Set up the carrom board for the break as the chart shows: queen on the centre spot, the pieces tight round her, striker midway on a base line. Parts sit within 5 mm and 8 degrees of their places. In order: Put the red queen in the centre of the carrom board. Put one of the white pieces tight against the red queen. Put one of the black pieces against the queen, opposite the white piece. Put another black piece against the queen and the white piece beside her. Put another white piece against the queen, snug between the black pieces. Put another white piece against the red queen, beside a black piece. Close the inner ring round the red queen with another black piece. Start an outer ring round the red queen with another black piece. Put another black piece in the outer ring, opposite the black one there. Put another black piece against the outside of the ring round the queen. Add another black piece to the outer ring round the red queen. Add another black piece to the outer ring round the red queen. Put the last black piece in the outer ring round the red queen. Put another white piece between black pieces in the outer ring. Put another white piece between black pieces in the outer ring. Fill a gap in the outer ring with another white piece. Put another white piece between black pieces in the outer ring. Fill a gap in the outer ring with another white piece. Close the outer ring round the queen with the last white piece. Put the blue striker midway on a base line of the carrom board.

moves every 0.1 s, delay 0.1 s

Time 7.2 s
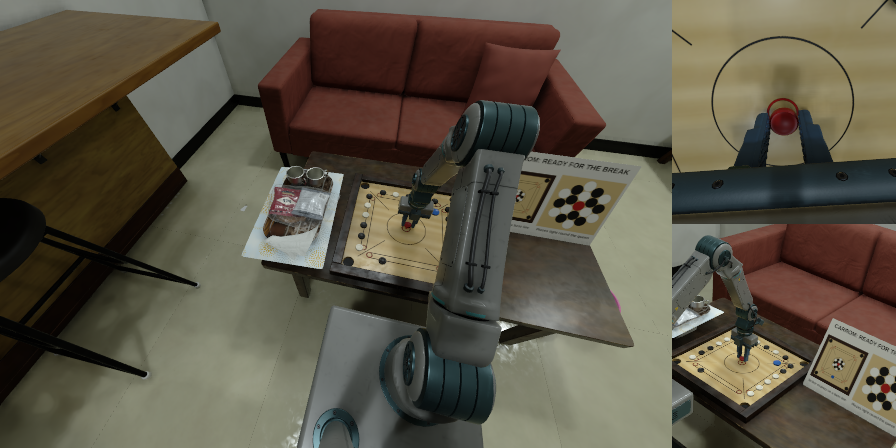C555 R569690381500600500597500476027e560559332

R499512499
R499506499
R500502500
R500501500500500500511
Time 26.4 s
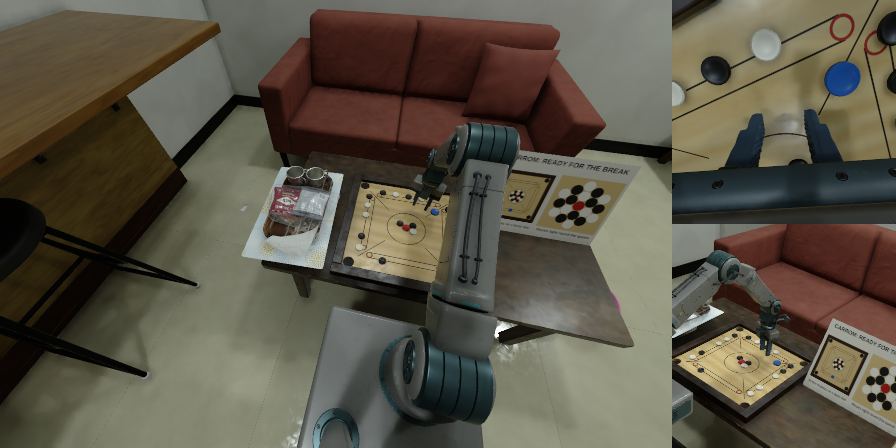C555 R587687408500600499586500448038e567577340

R520507547501490500500
R514505529
R505502511
R500498502
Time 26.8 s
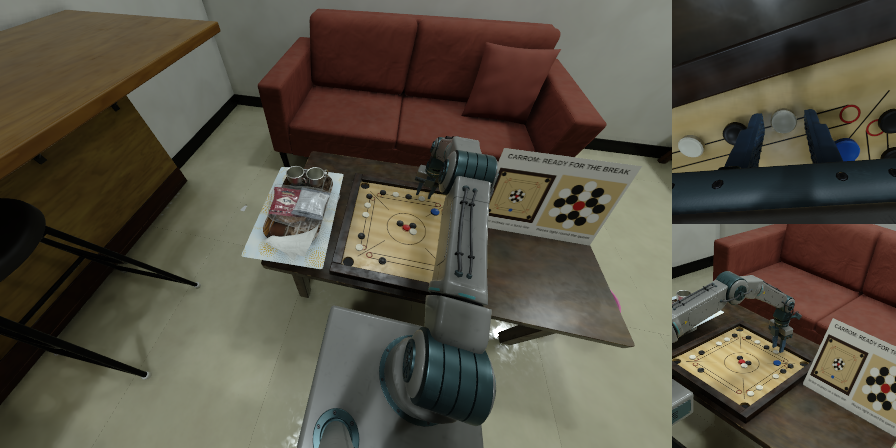C555 R593689420500600499590500456038e570592345

hold
R500501501
R500507501
R500514501
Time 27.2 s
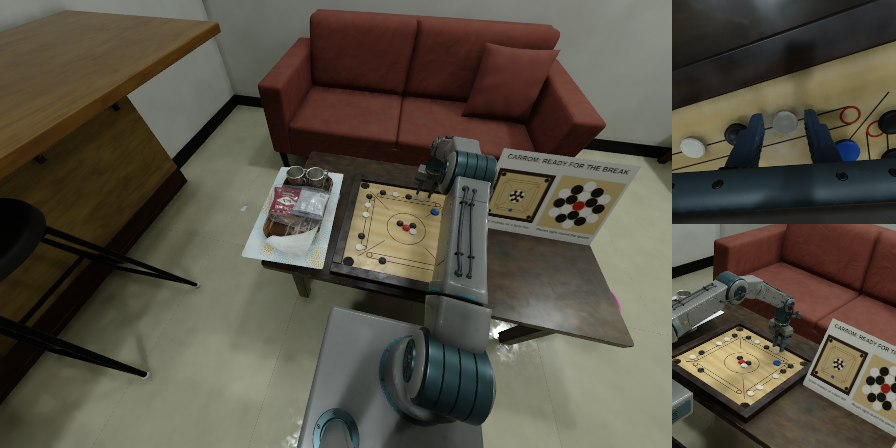C555 R593690420500600500590500456038e570593345

R500513500
R500506500
hold
R500500500500500500486
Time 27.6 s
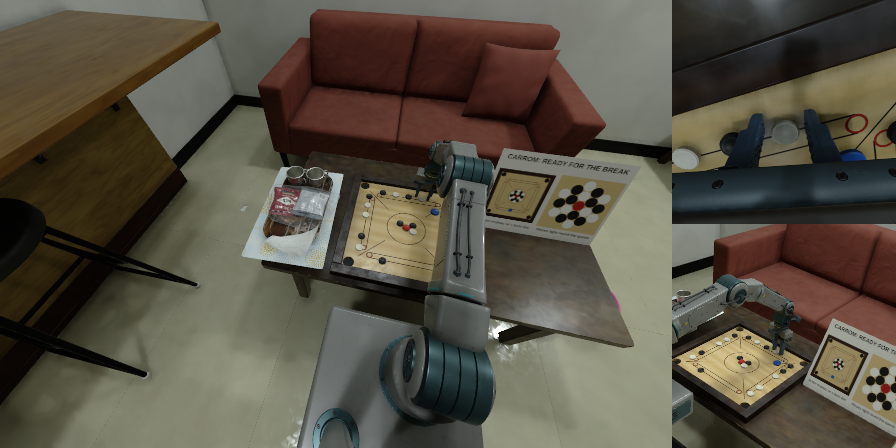C555 R593693420500600500590500456038e570595345

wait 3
R500500500500500500496
hold
hold
R492489490
R484479479500499500500
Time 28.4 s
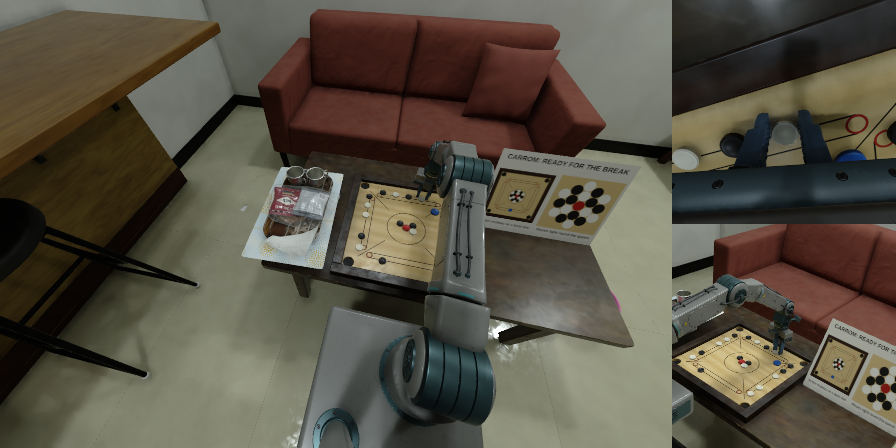C555 R592693420500600500590500456027e570592345

R477478470501496500500
R475491464500492500500
R472499462499490500500e493463485
R471501461499490500500
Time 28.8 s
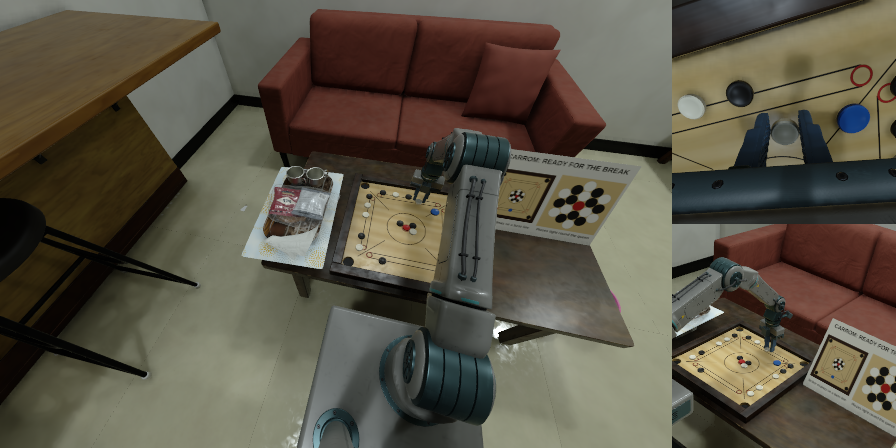C555 R583687407500600501593500463027e566573339

R472504461499491500500
R474505464500491500500
R484504477500494500500
R494501491
